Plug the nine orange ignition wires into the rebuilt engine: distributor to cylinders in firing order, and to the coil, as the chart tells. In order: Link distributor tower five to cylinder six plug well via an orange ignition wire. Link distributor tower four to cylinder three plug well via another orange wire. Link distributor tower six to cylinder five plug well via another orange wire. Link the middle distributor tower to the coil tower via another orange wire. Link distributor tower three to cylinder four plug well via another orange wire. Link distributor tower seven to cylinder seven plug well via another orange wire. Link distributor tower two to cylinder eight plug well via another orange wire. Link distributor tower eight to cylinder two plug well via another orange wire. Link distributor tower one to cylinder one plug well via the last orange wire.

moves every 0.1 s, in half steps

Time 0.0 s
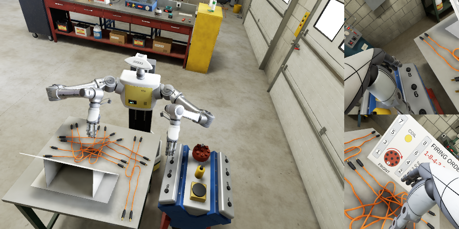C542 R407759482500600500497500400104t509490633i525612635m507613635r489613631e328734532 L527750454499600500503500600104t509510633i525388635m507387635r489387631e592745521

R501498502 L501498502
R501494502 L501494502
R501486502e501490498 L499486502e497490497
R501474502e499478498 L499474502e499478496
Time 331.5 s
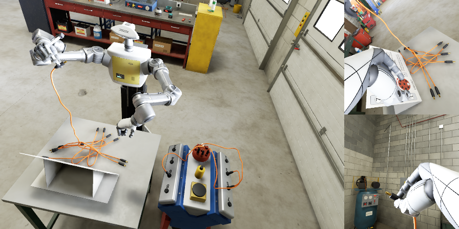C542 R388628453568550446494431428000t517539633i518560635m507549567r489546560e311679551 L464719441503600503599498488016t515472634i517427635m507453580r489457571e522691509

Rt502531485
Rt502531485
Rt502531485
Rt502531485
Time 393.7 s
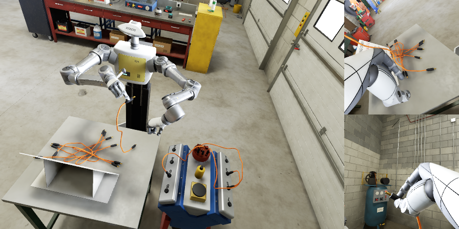C542 R463666453568550447494431428000t517540633i518560635m507549567r489546560e359696535 L502729458503600503599497489016t515472634i516427635m507453580r489457572e555690531

Rt505531485
Rt505531485
R497496505t505531485
R495496503t505531485
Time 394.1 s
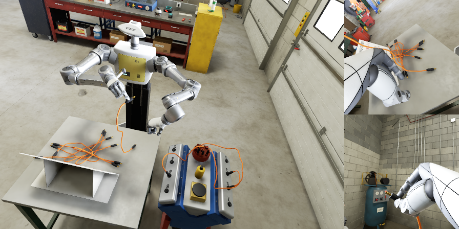C542 R463666453568550447494431428000t517540633i518560635m507549567r489546560e359696535 L502729458503600503599497489016t515472634i516427635m507453580r489457572e555690531

Rt505531485
Rt505531485
R497498505t505531485
Rt505531485
Rt505531485
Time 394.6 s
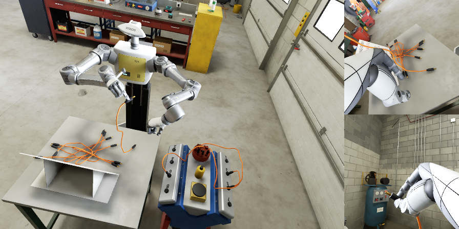C542 R463666453568550446494431428000t517540633i518560635m507549567r489546560e358695536 L502729458503600503599497489016t515472634i516427635m507453580r489457572e555690531

Rt505531485
Rt505531485
Rt505531485
Rt505531485
Rt505531485
Rt505531485
Rt505531485
Rt505531485
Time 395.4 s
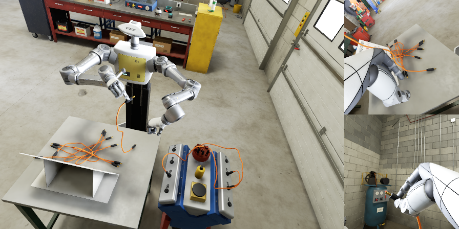C542 R463666453568550446494431428000t517540633i518560635m507549567r489546560e358695536 L502729458503600503599497489016t515472634i516427635m507453580r489457572e555690531

Rt505531485
Rt505531485
Rt505531485
Rt505531485
Rt505531485
Rt505531485
Rt505531485
Rt505531485
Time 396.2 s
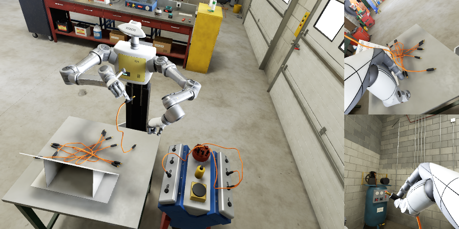C542 R463666453568550446494431428000t517540633i518560635m507549567r489546560e358695536 L502729458503600503599497489016t515472634i516427635m507453580r489457572e555690531

R500498506t505531485 L494502508
R501500512t505531485 L484510510502502499500
R504502524t505531485 L469526516506504498500
R508504531t505531485 L450544523508506498500
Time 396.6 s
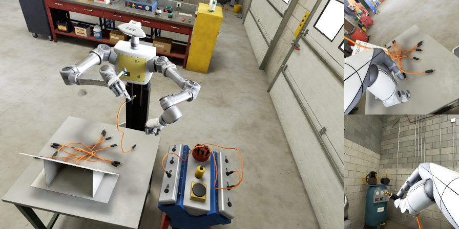C542 R464666456568550446494431428000t517540633i518560635m507549567r489546560e358696536 L498733460504600506599497487016t515472634i516427635m507453580r489457572e554692530

R508504531t505531485 L435558529510508497500e468528481
R507502527t505531485 L431564530512508497500e461526477
R503500520t505531485 L429564531512508497500e457536478
Rt505531485 L430564533512508497500e455540479
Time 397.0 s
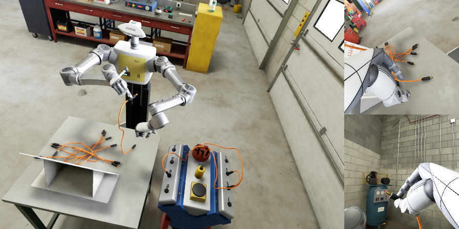C542 R465667460568550446494431428000t517540633i518560635m507549567r489546560e358697536 L484747466506599514598496481016t515472634i516427635m507453580r489457572e549698527

Rt505531485 L430566533510508497500e453540479
Rt505531485 L432568532510510497500e447542479
Rt505531485 L437572529510510497500e443542480
Rt505531485 L446578524512508497500
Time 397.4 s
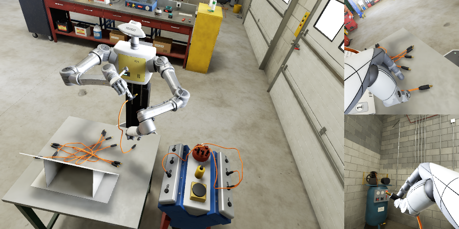C542 R465667460568550446494431428000t517540633i518560635m507549567r489546560e358697536 L471762472510597521596496474016t515472634i516427635m507453580r489457572e540705523

Rt505531485 L457582519510508497500
Rt505531485 L467584515510508497500
Rt505531485 L476574512508508498500
R499498504t505531485 L484552510504506499500
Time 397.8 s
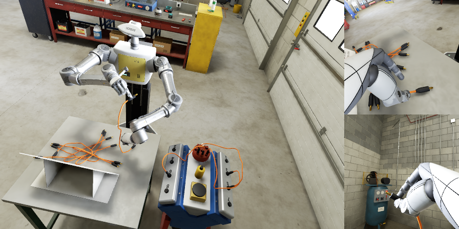C542 R465667460568550446494431428000t517540633i518560635m507549567r489546560e358697536 L464778474512595528595497468016t515472634i516427635m507453580r489457572e529716521

Rt505531485 L489528507502504499500
Rt505531485 L495508505
Rt505531485
Rt505531485
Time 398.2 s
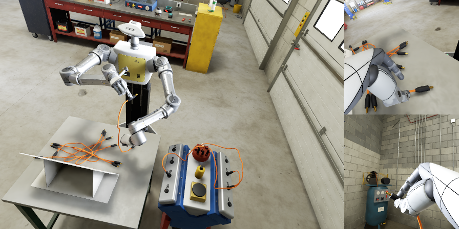C542 R465667460568550446494431428000t517540633i518560635m507549567r489546560e358697536 L464781475513595528594497467016t515472634i516427635m507453580r489457572e527718521

Rt505531485
Rt505531485
Rt505531485
Rt505531485
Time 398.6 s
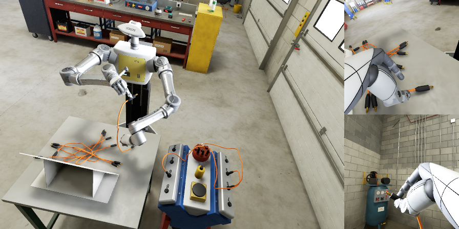C542 R465667460568550446494431428000t517540633i518560635m507549567r489546560e358697536 L464781475513595528594497467016t515472634i516427635m507453580r489457572e527718521

Rt505531485
Rt505531485
Rt505531485
Rt505531485
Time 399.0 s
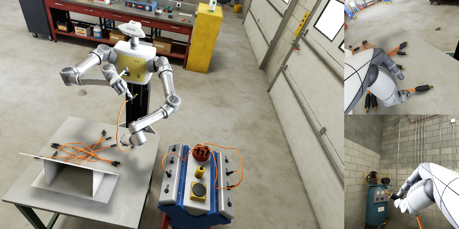C542 R465667460568550446494431428000t517540633i518560635m507549567r489546560e358697536 L464781475513595528594497467016t515472634i516427635m507453580r489457572e527718521

hold
hold
hold
hold
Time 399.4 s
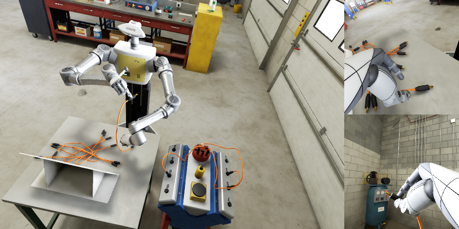C542 R465667460568550447494431428000t517540633i518560635m507549567r489546560e358697536 L464781475513595528594497467016t515472634i516427635m507453580r489457572e527718521

hold
hold
hold
hold
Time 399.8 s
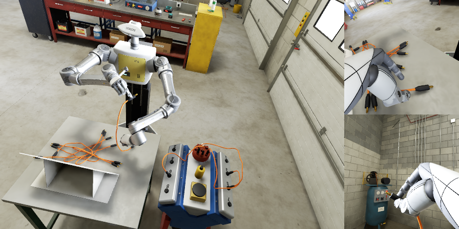C542 R465667460568550446494431428000t517540633i518560635m507549567r489546560e358697536 L464781475513595528594497467016t515472634i516427635m507453580r489457572e527718521

hold
hold
hold
R499494504
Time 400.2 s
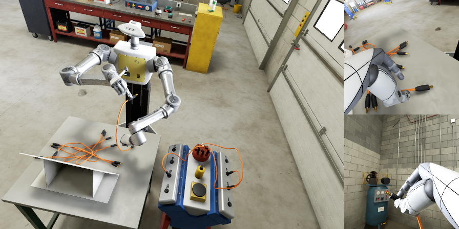C542 R465667460568550446494431428000t517540633i518560635m507549567r489546560e358697536 L464781475513595528594497467016t515472634i516427635m507453580r489457572e527718521

R500488506
R500480508
R501476512
R499472513
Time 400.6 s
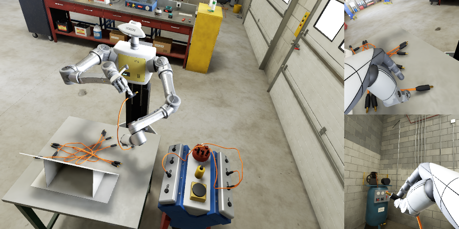C542 R466664461568550447494431428000t517540633i518560635m507549567r489546560e358695536 L464781475513595528594497467016t515472634i516427635m507453580r489457572e527718521

R499472513e496478501
R498478509
R498484507
hold
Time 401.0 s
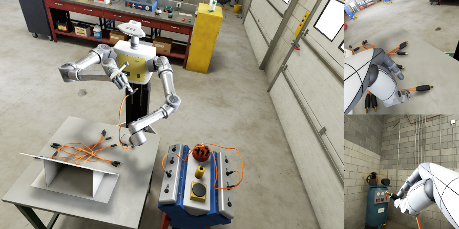C542 R466660462568550447494431428000t517540633i518560635m507549567r489546560e358691536 L464781475513595528594497467016t515472634i516427635m507453580r489457572e526718521

R499496504
hold
hold
hold
